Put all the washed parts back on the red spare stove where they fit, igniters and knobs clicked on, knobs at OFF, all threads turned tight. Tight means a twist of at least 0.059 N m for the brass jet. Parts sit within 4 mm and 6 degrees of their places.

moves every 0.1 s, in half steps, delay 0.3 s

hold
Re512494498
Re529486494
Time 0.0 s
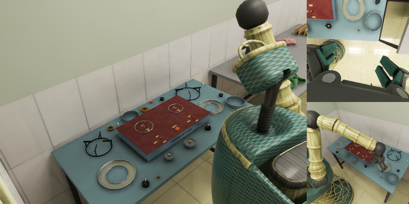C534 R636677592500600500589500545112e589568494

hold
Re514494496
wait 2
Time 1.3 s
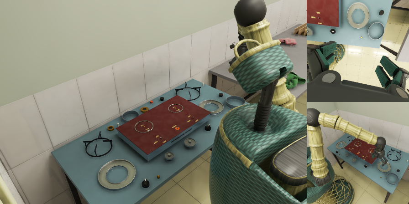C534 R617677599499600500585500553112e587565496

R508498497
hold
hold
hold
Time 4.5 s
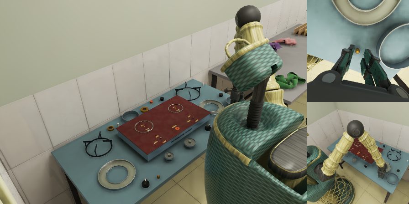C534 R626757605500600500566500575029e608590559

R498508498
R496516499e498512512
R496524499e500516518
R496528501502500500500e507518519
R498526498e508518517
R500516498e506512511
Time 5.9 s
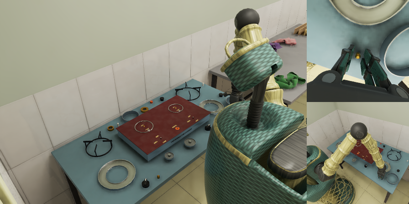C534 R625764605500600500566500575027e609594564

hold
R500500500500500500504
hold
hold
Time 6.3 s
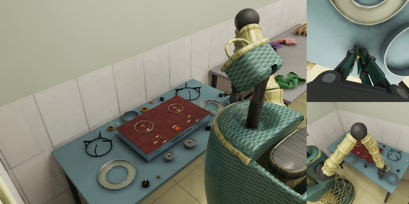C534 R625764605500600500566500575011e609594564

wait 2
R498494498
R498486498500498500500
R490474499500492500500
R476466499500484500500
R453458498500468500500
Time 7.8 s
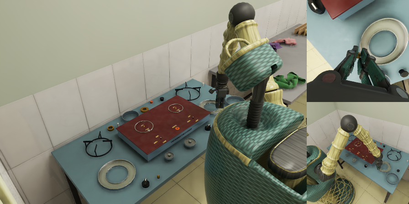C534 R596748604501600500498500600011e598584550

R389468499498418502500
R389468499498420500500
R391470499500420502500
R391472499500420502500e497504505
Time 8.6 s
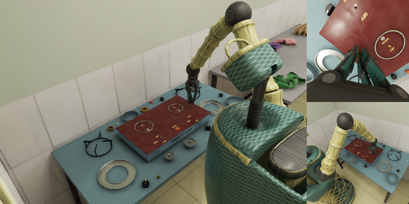C534 R549735603500600500405500531011e592581545

R435498499498452502500e493522523
R456512500500468502500e484520518
R474520500500482500500e486518516
R490524497500492500500
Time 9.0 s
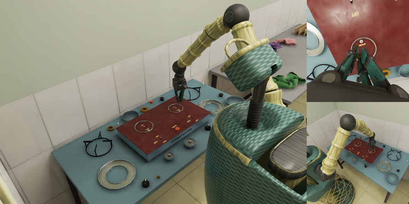C534 R529731603500600500402500480011e592585549

R498522500
R502514500
R500508498
R500508498
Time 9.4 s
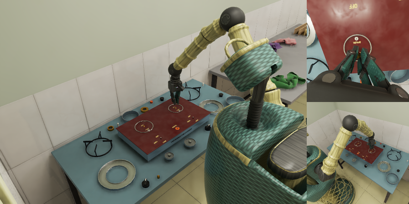C534 R524735603500600500405500468011e588589552

R500510500
R500510500
R500510500
R500508498
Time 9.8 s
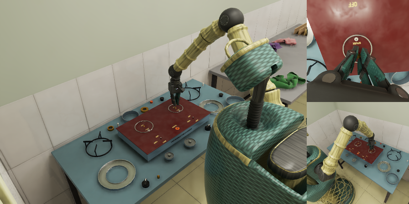C534 R524737603500600500405500468011e587590553

R500508498
hold
R500502500
R500500500
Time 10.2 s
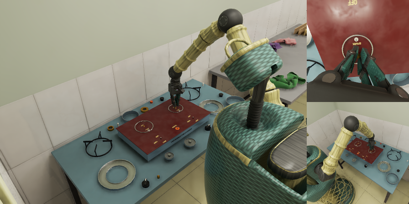C534 R524739603500600500405500468010e586591554

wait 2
Re511502507
Re531510522
Re545516532
Re552520537
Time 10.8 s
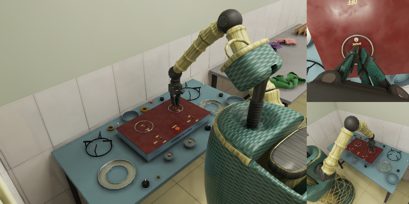C534 R524740603500600500405500468010e586592554

R500500500e552522537
Re554526537
Re554530537
Re554532537
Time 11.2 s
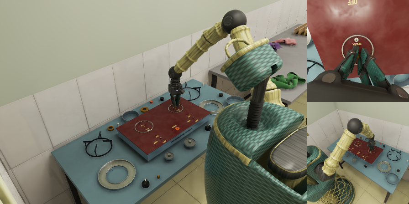C534 R524740603500600500405500468010e594595561

Re554536539
Re554540539
Re554544537
Re554548537
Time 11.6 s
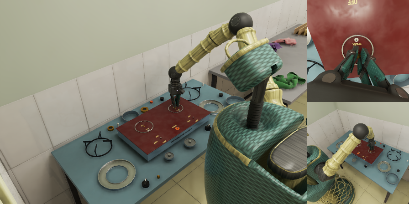C534 R524740603500600500405500468010e605601569

Re552550537
Re549554536
R500500500e547556532
Re547560532
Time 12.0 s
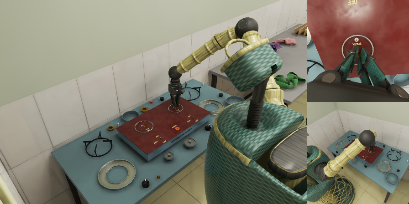C534 R524740603500600500405500468010e616610577

Re545562530
Re540564529
Re538568527
Re536566523
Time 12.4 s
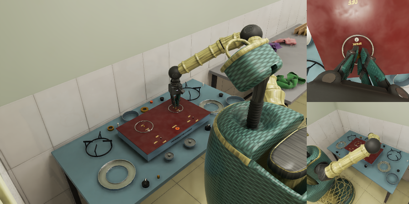C534 R524740603500600500405500468010e626622584

Re531566522
R502500498e531568520
Re527564517
R500502500e522566515
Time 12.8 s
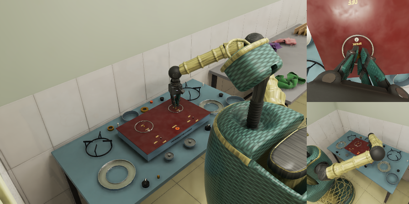C534 R524740603500600500405500468010e634636590

Re518566514
Re516566512
R500500498e516566510
Re511566509
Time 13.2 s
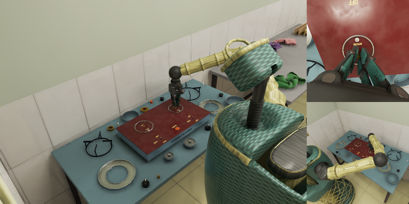C534 R524740603500600500405500467010e639650594

Re509564507
Re509564505
Re507566505
Re506566503
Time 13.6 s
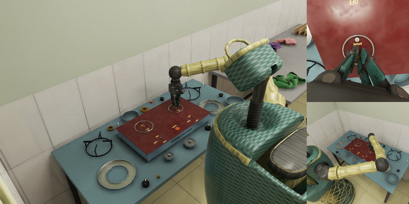C534 R524740603500600500405500468010e643665597

R500500500e502552502
hold
hold
hold
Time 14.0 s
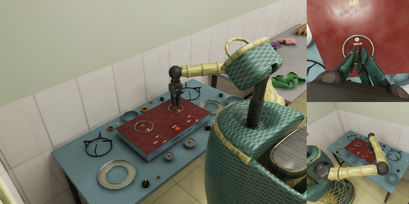C534 R524739603499600500405499467010e644678598

R500500498
hold
R500502498
R499502496
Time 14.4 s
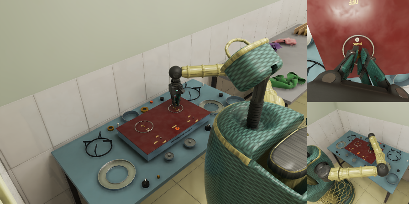C534 R524740603500600500405500467010e644682598

R499504494
R499504494
R499504496
R500506498
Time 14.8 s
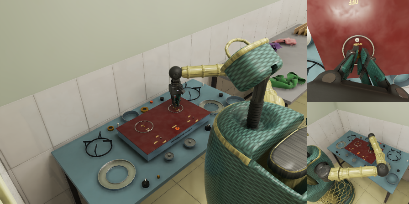C534 R524740603500600500405500467010e644682598

R500510498
R498510498
R498510500
R500512498
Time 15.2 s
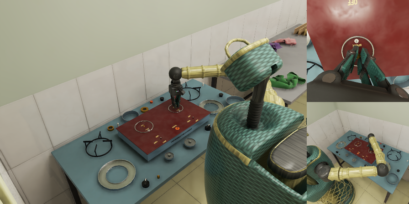C534 R524741602500600500405500467010e644682598

R500508498
hold
hold
R500504498500516500500e502506500
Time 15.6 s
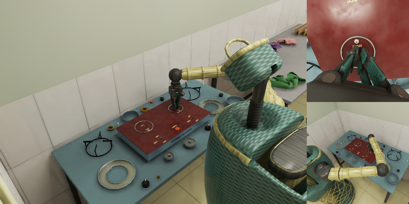C534 R524744602500600500405500467011e644683598

R500504498500538500500
R500504498500566500500
R500504498498588500500
R500504498498600500500
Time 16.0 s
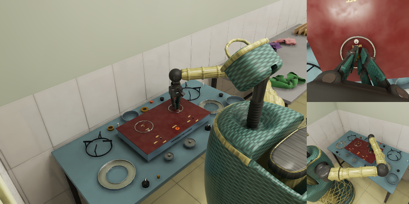C534 R524744602500600500404500472010e644683598

R500504498500604500500
R500504498500602500500
R500504498500604500500
R500504498500604500500
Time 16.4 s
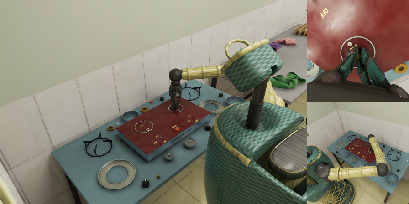C534 R524744602499600500405499531010e644681598

R500504498498604500500
R500504498498604500500
R500504498500604500500
R500504498500604500500
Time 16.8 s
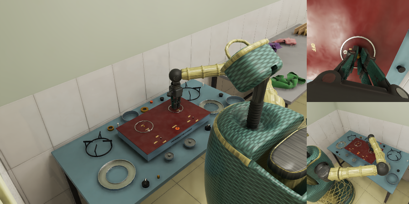C534 R524744602500600501453499588010e644677597

R500504498498602500500
R500504498498604500500
R500504498500606500500
R500504498500604500500
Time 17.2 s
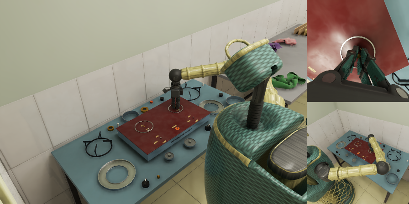C534 R524744602500600501527499596010e643674597

R500504498498602500500e509592505
R500504498498604500500
R500504498498618502500
R500504498500618502500
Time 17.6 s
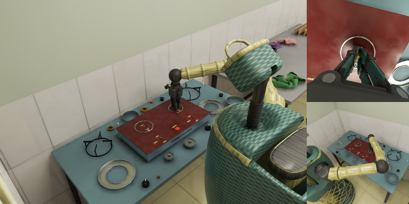C534 R524744602500600501586500551010e643669597

R500504498500606500500
R500504498498604500500
R500502498498604500500
R500502498500600500500
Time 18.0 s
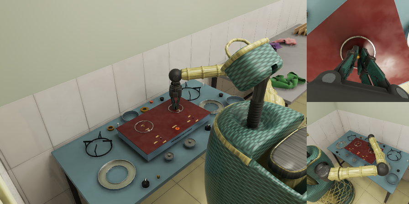C534 R524744602500600500597500476010e644679598

R500502498500584500500
R500502498500560500500
R500502498500534500500
hold
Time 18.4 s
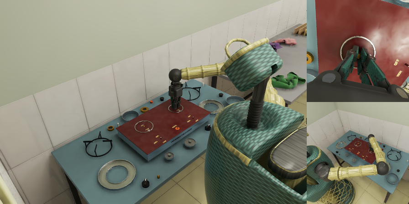C534 R524744602500600500554500416010e643676597

hold
R500504498500484500510
R500504498500462500509
R500502500500434500500e498504500
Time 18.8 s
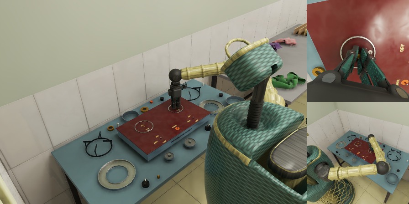C534 R524744602500600500528500404010e643674597

R500498500500412500500
R500500500500402500500e498502500
R500500498500400500500e498504500
R500500498500398500500e498504500
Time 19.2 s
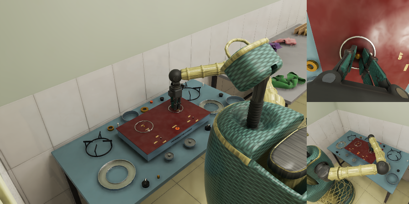C534 R524745602500600500553500415019e643674597

R500498500500398500500e498502500
R500498500500398500500e498502500
R500500500502398500500e500504500
R500500498502400500500
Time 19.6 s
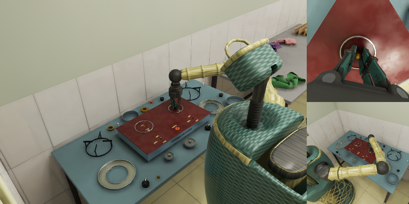C534 R524745602500600500596500473019e643675597

R500500498500400500500e500502500
R500498498500400500500e498504500
R500500500500398500500e498504500
R500498500500398500500e498502500
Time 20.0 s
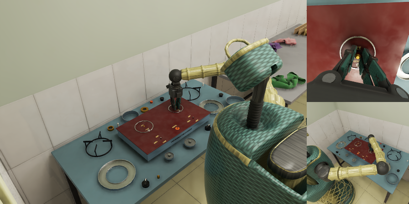C534 R524745602500600500588500547019e643675597

R500500498500398500500e498502500
R500500498502398500500e500502500
R498500500502400500500
R498498500500398500500e498502500
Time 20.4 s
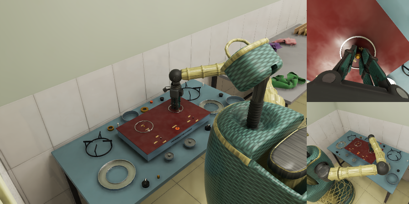C534 R524745602500600500532500595019e644676597

R500498500500398500500
R502500498500398500500e500506500
R500498498500400500500
R498500498500398500500e498502500
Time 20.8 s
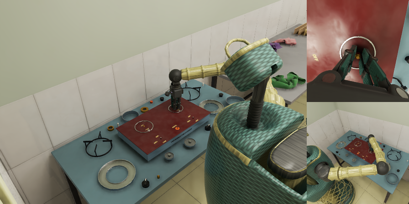C534 R524745602500600500458500591019e643676597

R498498500500400500500e498502500
R500500500500400500500e500504500
R500500500500400500500e500502500
R500500498500398500500e500502500
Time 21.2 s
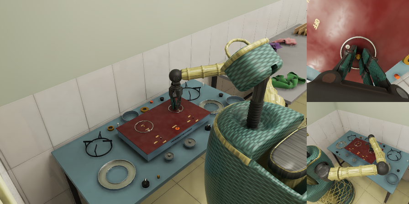C534 R524745602500600500407500536019e644676597

R500498498500398500500e500500500
R500498498500398500500e500502500
R500500500500398500500
R500500500500406500500e500502500
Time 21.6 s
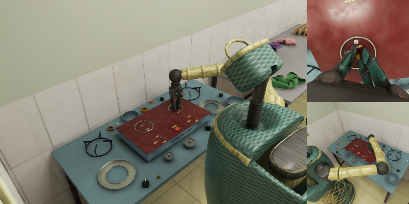C534 R524745602500600499407500463019e644677597

R498498498500424502500
R500500498500452500489
R500500500500496500500e498500500
R498500500500540500500e498504500
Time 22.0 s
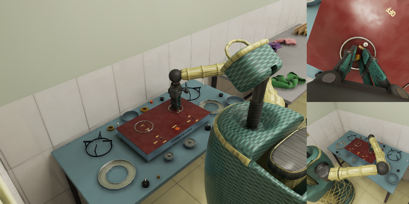C534 R524745602500600499456500410019e643677597

R500498498500576500496e500502500
R500498498500594500500e500500500
R500498498500600500496e500498500
R500498498500602500500e500498500
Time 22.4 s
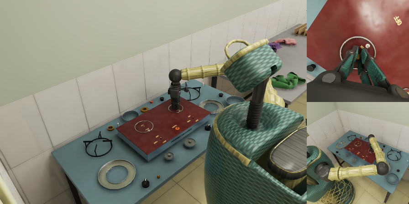C534 R524745602500600499463499407011e644677597

R500498498500602500500e500498500
R500498498500602500500e500498500
R500498498500600500500e500500500
R500498498500600500500
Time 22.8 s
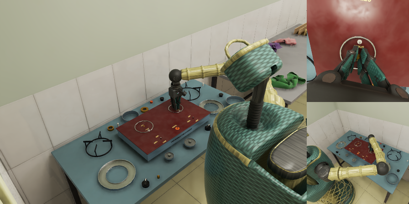C534 R524745602500600500411500455011e644677597

R500498498500602500500e498502500
R500498498500602500500
R500498498500602500500e500498500
R500498498500602500504
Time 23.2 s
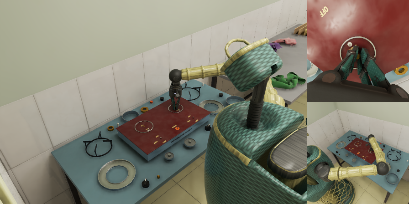C534 R524745602500600500404500529011e644676597

R500498498500600500500e502498500
R500498498500602500500e498502500
R500498498500602500500e498502500
R500498498500600500500
